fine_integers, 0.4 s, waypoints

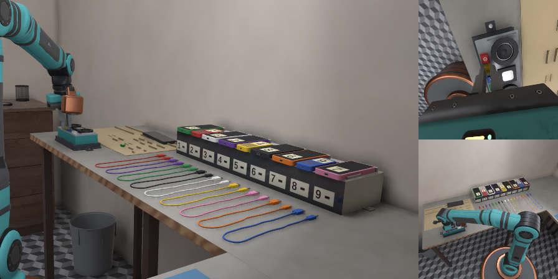R 238 555 70, 7 10 -99, 93 36 10, 11. Camera 289 -1099 360, 29 94 -20, 96 -29 5
23804,55495,6956,17639,25880,1867,1060

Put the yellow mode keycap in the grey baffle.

23706,55194,6768,17619,25864,1877,0
